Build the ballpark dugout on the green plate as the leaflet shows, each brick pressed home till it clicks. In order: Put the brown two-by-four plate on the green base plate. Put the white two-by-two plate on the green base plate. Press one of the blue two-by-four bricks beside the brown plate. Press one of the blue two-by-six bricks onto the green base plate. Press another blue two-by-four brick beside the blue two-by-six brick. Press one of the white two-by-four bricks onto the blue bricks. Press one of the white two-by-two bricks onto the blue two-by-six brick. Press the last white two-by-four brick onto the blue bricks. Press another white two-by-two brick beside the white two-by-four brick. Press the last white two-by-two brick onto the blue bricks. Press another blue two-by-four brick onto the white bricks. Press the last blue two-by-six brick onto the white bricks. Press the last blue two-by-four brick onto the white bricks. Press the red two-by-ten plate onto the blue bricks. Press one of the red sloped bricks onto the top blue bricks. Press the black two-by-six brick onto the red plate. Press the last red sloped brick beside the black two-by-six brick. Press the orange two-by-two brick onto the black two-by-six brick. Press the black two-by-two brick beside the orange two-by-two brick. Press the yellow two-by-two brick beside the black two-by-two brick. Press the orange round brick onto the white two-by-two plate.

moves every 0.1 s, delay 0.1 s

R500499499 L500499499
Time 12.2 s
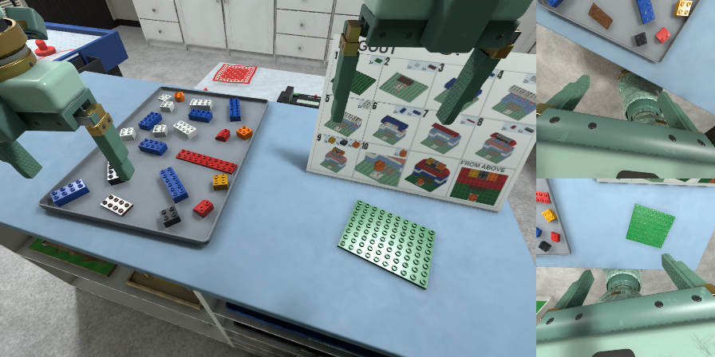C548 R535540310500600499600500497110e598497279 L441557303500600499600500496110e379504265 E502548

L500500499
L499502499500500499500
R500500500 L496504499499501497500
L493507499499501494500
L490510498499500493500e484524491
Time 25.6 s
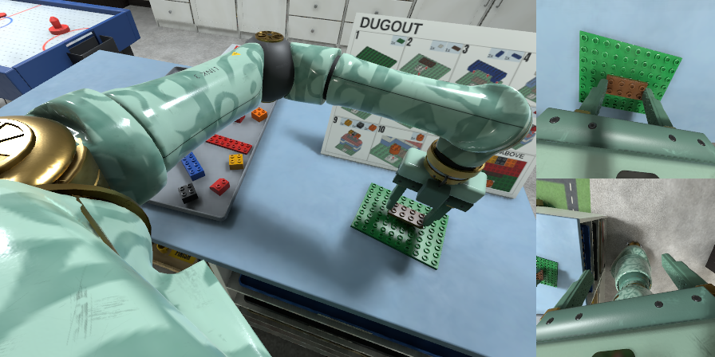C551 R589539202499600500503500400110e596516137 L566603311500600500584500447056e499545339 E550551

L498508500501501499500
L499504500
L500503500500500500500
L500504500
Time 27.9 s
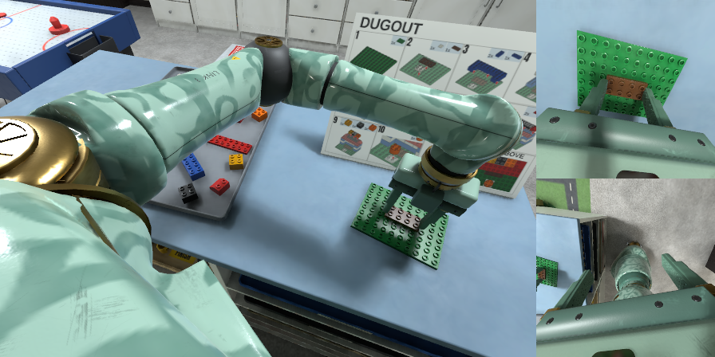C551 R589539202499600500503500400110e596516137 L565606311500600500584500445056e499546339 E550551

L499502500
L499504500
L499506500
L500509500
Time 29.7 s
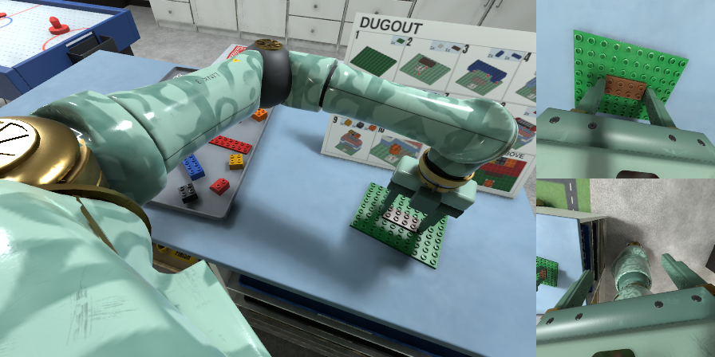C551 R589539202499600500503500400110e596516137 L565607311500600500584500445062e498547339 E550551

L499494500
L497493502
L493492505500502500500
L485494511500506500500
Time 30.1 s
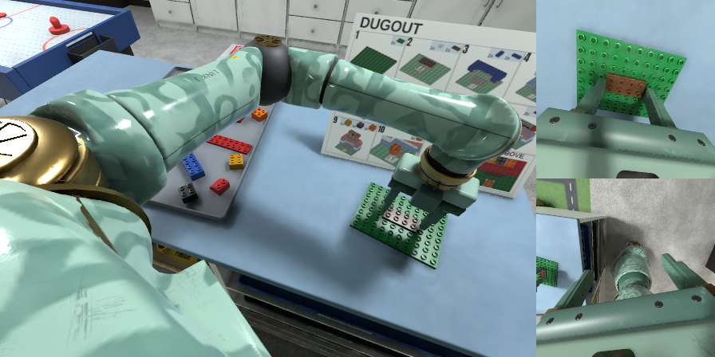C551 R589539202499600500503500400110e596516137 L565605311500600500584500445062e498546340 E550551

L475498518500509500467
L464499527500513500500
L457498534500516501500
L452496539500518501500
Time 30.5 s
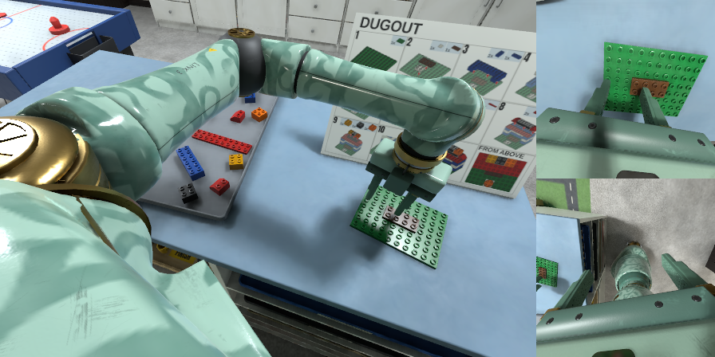C551 R589539202499600500503500400110e596516137 L554604319501600500575500434033e486546346 E550551

L450494542500519501500e443503513
L450493544500520501500
L451492545500520501500
L452491546500520501500
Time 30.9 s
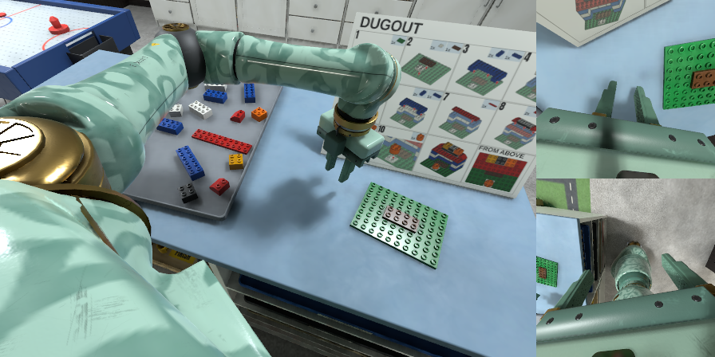C551 R589539201499600500503500400110e596516137 L533601338501600500553500415029e461546352 E550551

L453492546500520501500
L454494547501519501500
L454497548501519501500
L455499549500520501500
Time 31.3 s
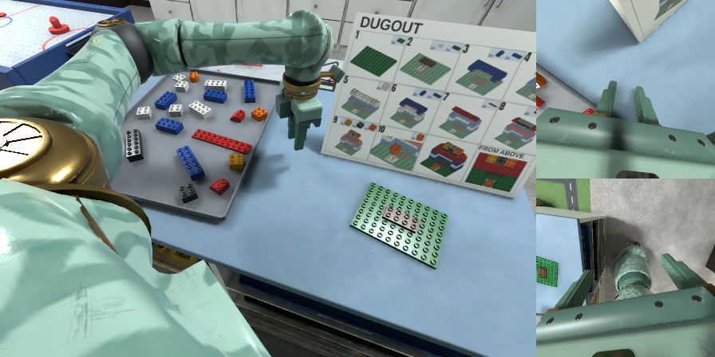C551 R589539201499600500503500400110e596516137 L513598358500600500526500403029e440544350 E550551

L456501550500520500500
L457502550501519500500
L458503550501519501500
L459503551501520501500
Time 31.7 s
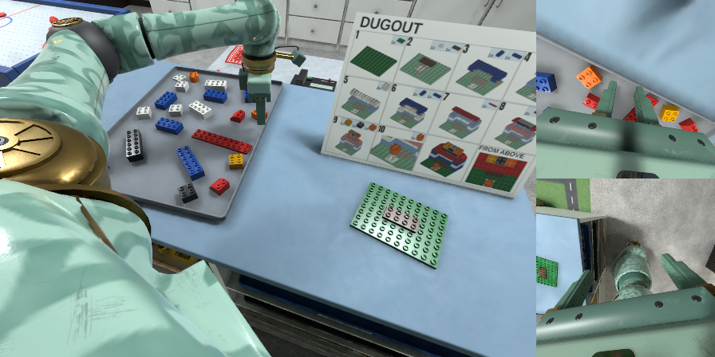C551 R589539201499600500503500400110e596516137 L493598380501600499495499400029e429543347 E550551

L459504552501520500500
L461503551501519500500
L464503549501518500500
L469502542502516501500
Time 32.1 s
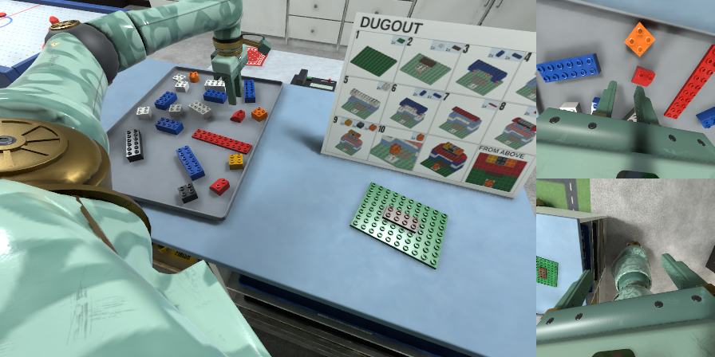C551 R589539201499600500503500400110e596516137 L475600403501600499466499406029e430544347 E550551

L476501534502512501500
L484500524501508500500
L491500513501505501500
L497500506
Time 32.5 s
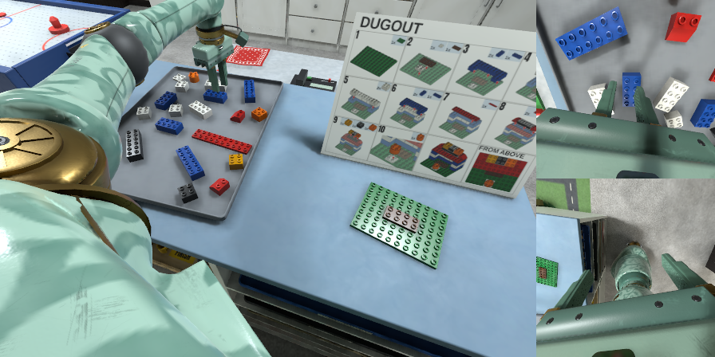C551 R589539201499600500503500400110e596516137 L464600418501600499448499414029e440545350 E550551

L500500502501501500500
hold
hold
hold
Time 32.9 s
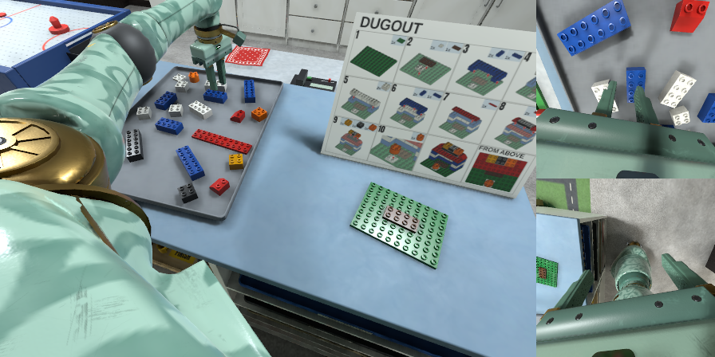C551 R589539201499600500503500400110e596516137 L463601420501600500446500416029e442545351 E550551

hold
hold
L501499500
hold
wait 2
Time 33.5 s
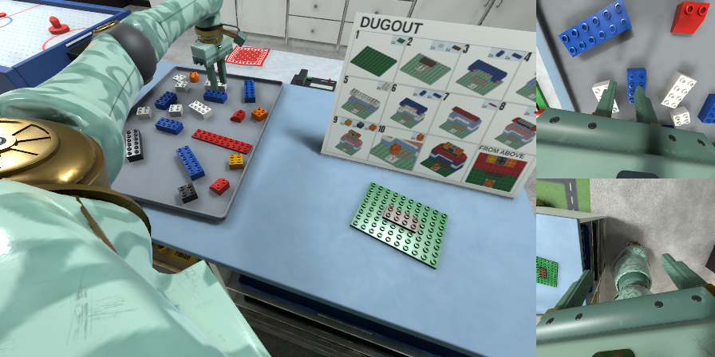C551 R589539201499600500503500400110e596516137 L463600420500600500446500416029e442545351 E550551

B499503500
B497510500
B495519500
B493528500
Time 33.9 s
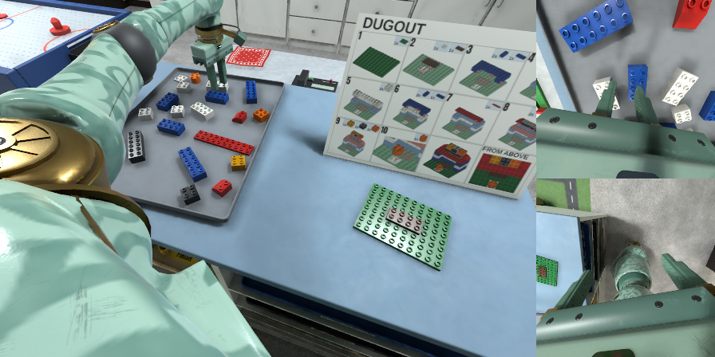C551 R589539202499600500503500400110e596516137 L463600420500600500446500416029e443545350 E550551

B491536500
B489542500
B488545500
B487546501
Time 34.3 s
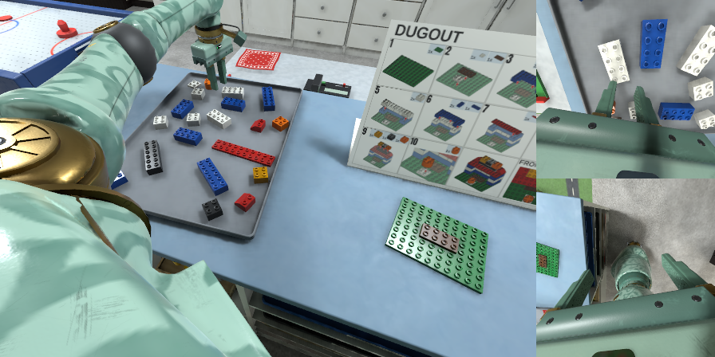C551 R589539202499600500503500400110e598516136 L463600420500600500446500416029e445545349 E550551

B488545501
B490540500
B491533500
B493525501
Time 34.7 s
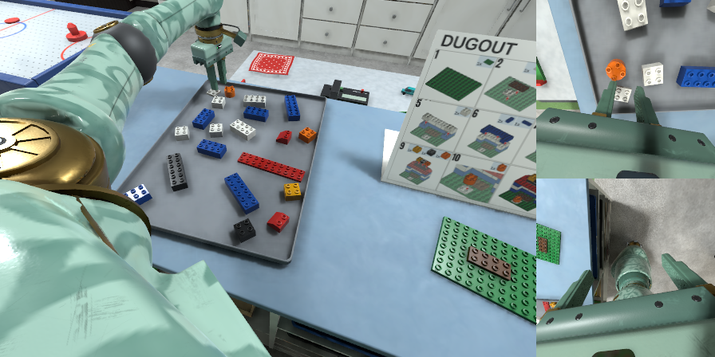C551 R589539201499600500503500400110e598516136 L464601420501600500446500416029e444545349 E550551

L500498498 B496516500
hold
hold
hold
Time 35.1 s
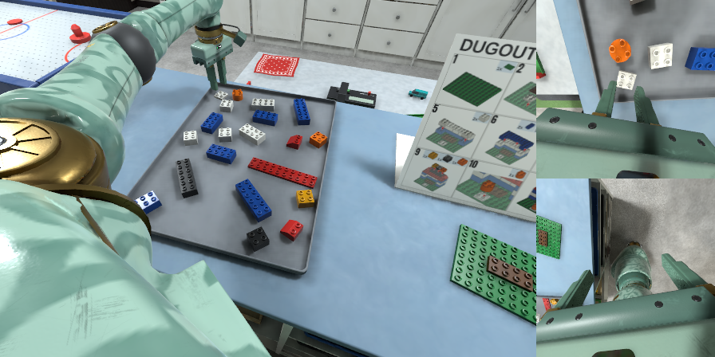C551 R589539201499600500503500400110e596516137 L463601420500600500446500416029e442545350 E550551

hold
hold
hold
hold
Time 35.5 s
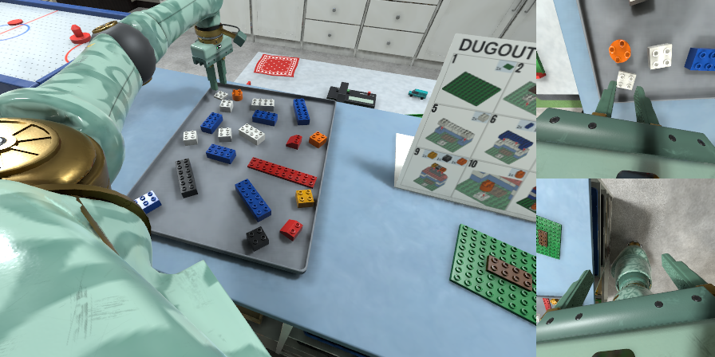C551 R589539201499600500503500400110e596516137 L463600420500600500446500416029e442545350 E550551

hold
L500501500
L500504500
L499510500
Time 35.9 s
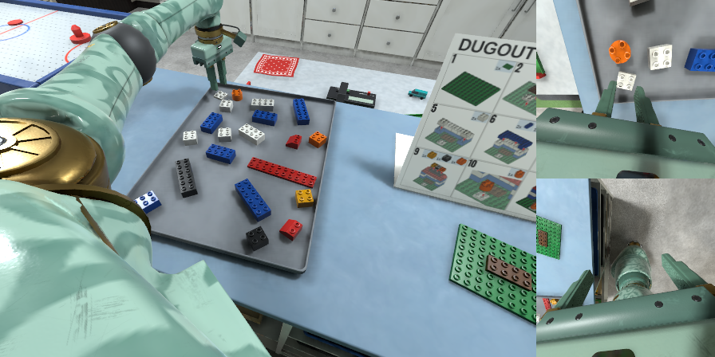C551 R589539201499600500503500400110e596516137 L463601420500600500446500416029e442545351 E550551

L499515500
L500513500
L500509500
hold
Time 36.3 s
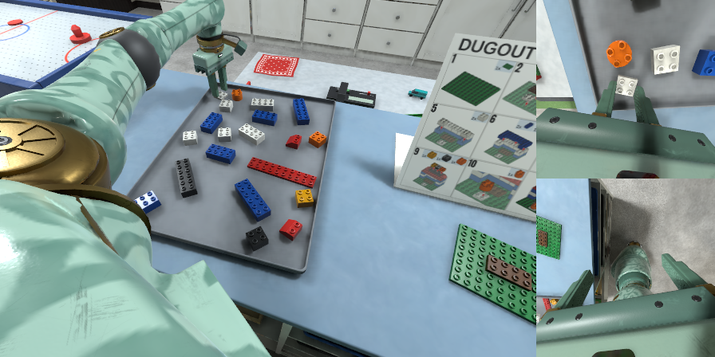C551 R589539201499600500503500400110e596516137 L463607420500600500446500416029e443547350 E550551

L500501499500500500470
hold
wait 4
L500499500
L500493500
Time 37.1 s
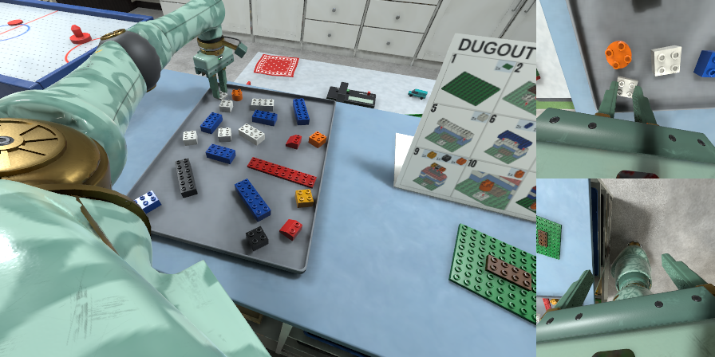C551 R589539201499600500503500400110e596516137 L463607420500600500446500416024e443548350 E550551

L500486499
L503482495
L508481490
L515487483
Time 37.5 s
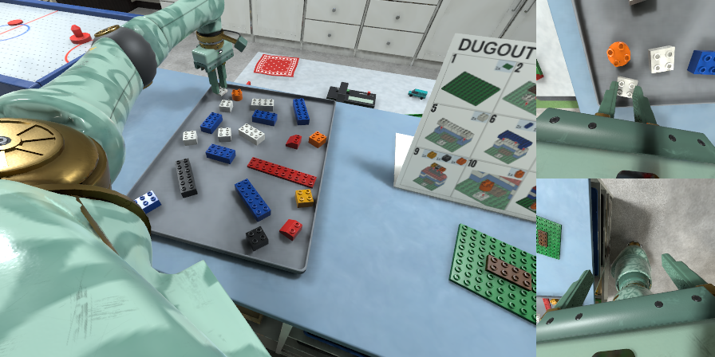C551 R589539201499600500503500400110e596516137 L464602419500600500446500416024e441546350 E550551

L524495474500500500500
L533498463
L539498456
L543498452
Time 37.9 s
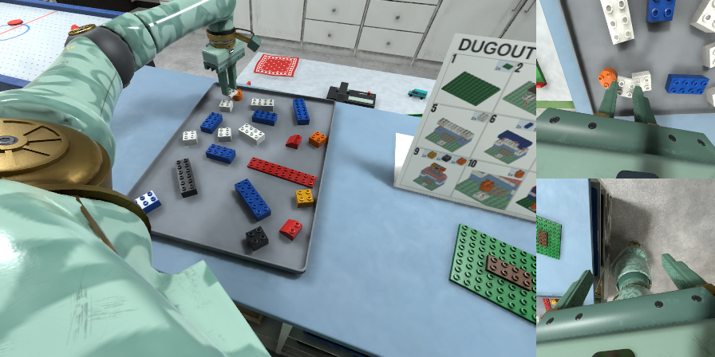C551 R589539201499600500503500400110e596516137 L474599408500600501446501416024e433546348 E550551

L545498451
L545497451
L545497450e512499504
L545497450
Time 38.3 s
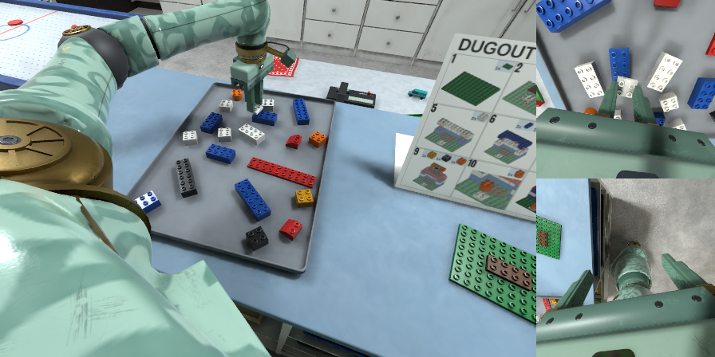C551 R589539202499600500503500400110e596516137 L493598387500600501446501416024e432546348 E550551

L545497451
L545498451
L545497451
L545498450
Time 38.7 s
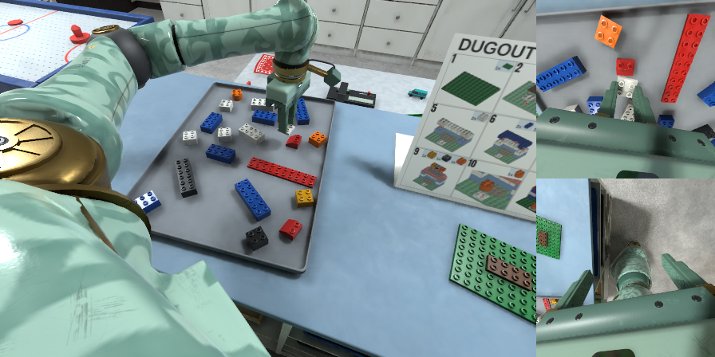C551 R589539201499600500503500400110e596516137 L513597365500600501446500416024e442547350 E550551

L545499451
L544500452499501499500
L544501451
L544502451
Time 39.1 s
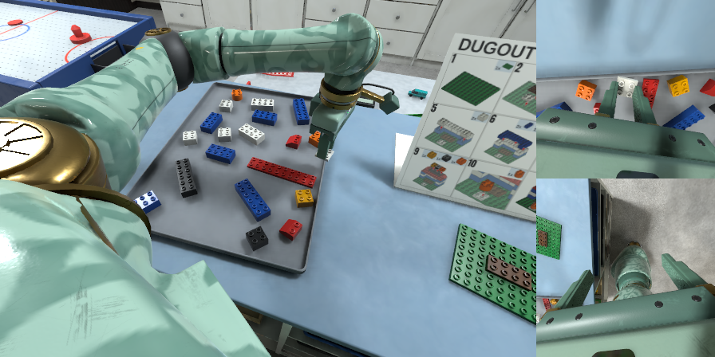C551 R589539201499600500503500400110e596516137 L533596344500600500446500416024e461548351 E550551

L544504452
L544504452
L544504452
L544504452
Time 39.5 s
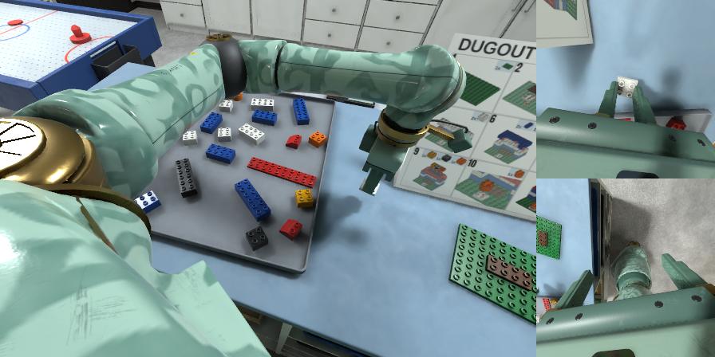C551 R589539201499600500503500400110e596516137 L553598322500600500446500416024e484548346 E550551

L544504451e550505468
L544504451
L544503451
L544502453
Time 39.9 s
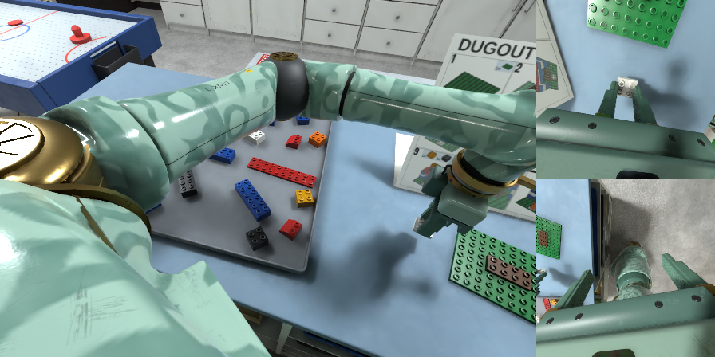C551 R589539202499600500503500400110e596516137 L572600300499600500446500416024e507549332 E550551

L542502456
L535502462
L528503469
L519505479
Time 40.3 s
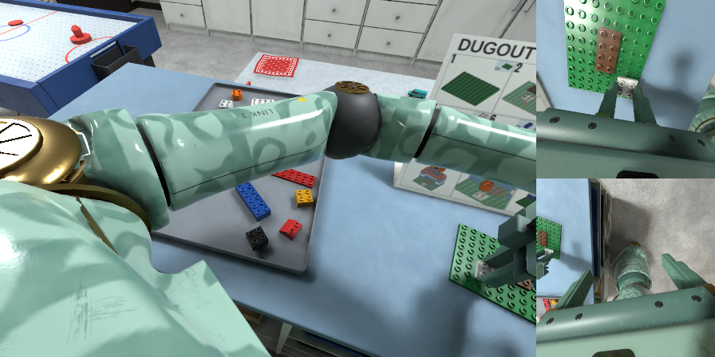C551 R589539202499600500503500400110e596516137 L590601281499600500446500416024e524549311 E550551

L511507489
L505505496
hold
hold
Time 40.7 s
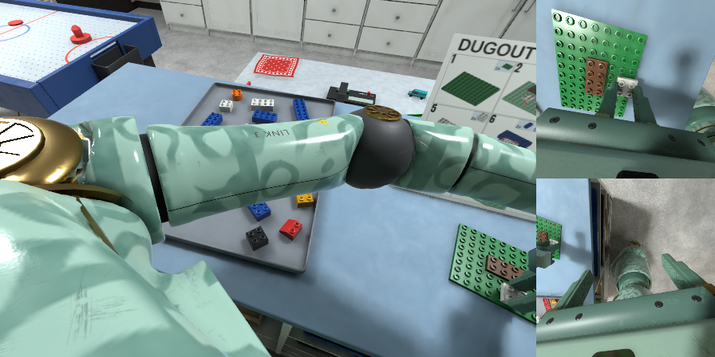C551 R589539202499600500503500400110e596516137 L596604274500600500446500416024e528549302 E550551

hold
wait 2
L499499501
hold
hold
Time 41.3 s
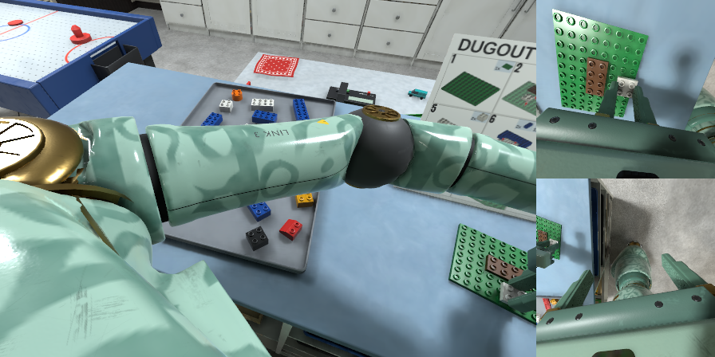C551 R589539202499600500503500400110e596516137 L596604275501600500446500416024e528549302 E550551

hold
L499502501500500501500
L499504501
L500504501
L500503500
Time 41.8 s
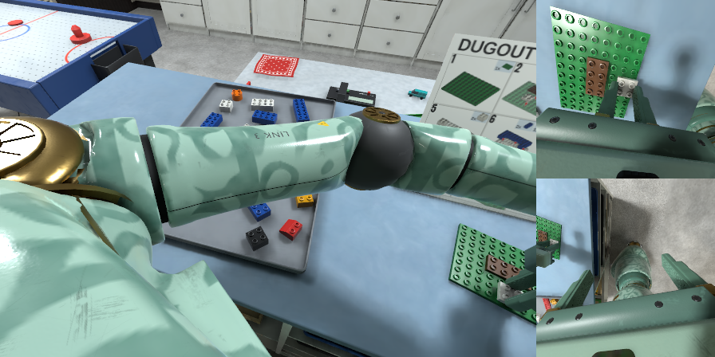C551 R589539202499600500503500400110e596516137 L596605275499600500446500416024e528550302 E550551

L499503500
L499504500
L500505500
L500507500
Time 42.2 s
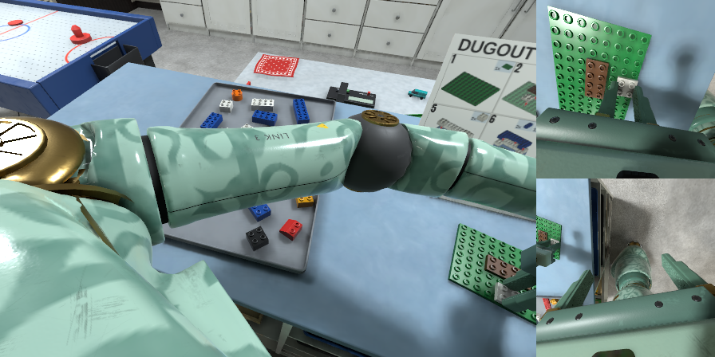C551 R589539202499600500503500400110e596516137 L596606275500600500446500416024e528551302 E550551

L500509500
L500509500
hold
hold
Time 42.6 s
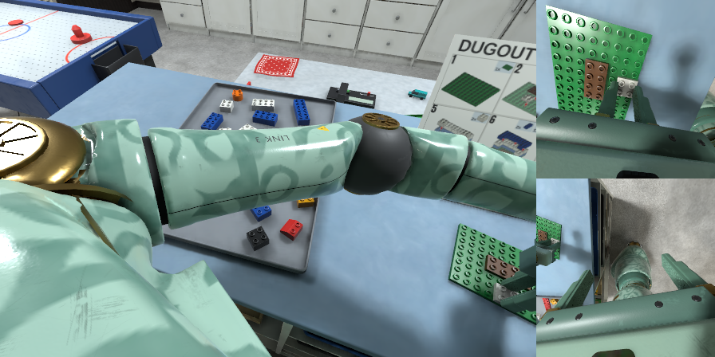C551 R589539202499600500503500400110e596516137 L596607276500600500446500416024e529551301 E550551

L500504500
L500500500
L500499500
L499499500500500500510
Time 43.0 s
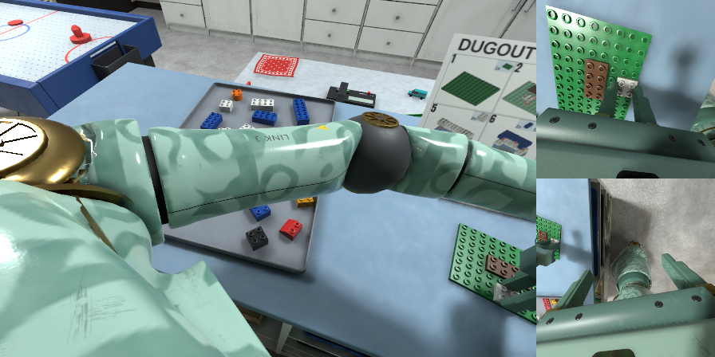C551 R589539201499600500503500400110e596516137 L596607275500600500446500416024e528551302 E550551

L499499499500500500506
hold
hold
hold
hold
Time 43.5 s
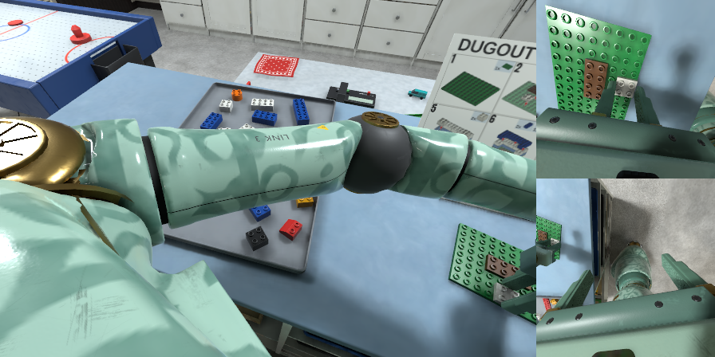C551 R589539202499600500503500400110e596516137 L596607275500600500446500416030e528551302 E550551

L500499500
L500497500
L498494501
L494491504500498500500
L489491509500496500500
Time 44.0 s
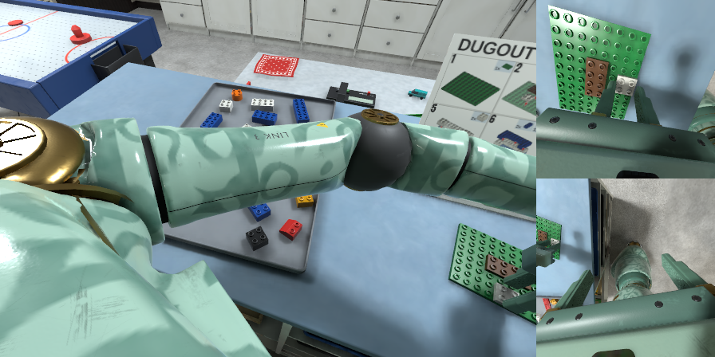C551 R589539202499600500503500400110e596516137 L595605276500600500446500416030e528550302 E550551

L479494516500493500500
L470497523500490500515
L460498530500487500500
L452498536500485500500
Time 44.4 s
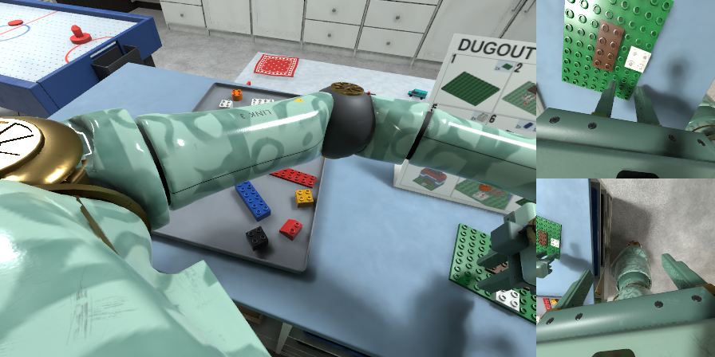C551 R589539202499600500503500400110e596516137 L585603284501600500457500410030e522550315 E550551

L448496539499484501500
L446495540499483501500
L446495540500483501500
L447494540500483502500e446493533
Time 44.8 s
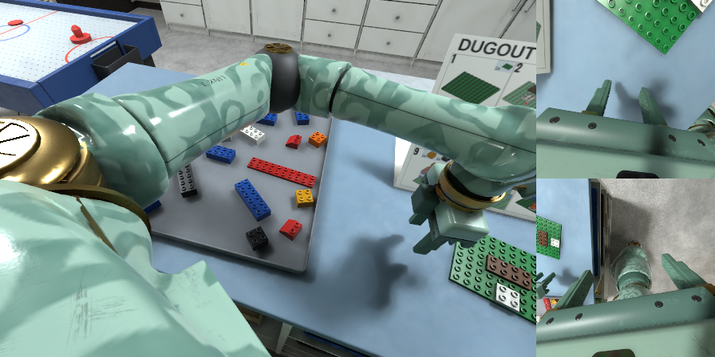C551 R589539202499600500503500400110e596516137 L562601301502600500481500402045e502547337 E550551

L447493540500483502500e443494528
L446494540500483501500
L446495540499483501500
L447495540499483501500
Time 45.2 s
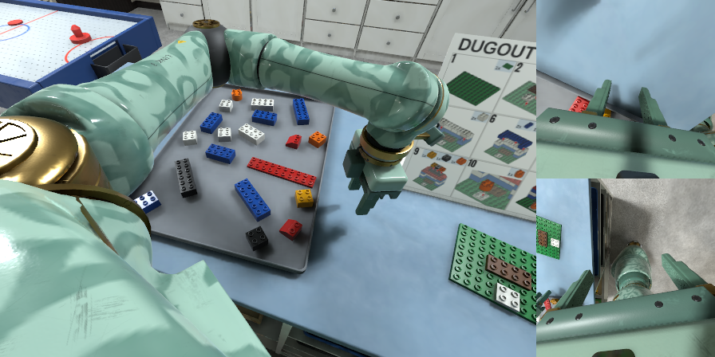C551 R589539201499600500503500400110e596516137 L539599319501600500507500400045e477544349 E550551

L447497540500483501500
L447499540500483501500
L447500540500483501500
L446500540500482501500
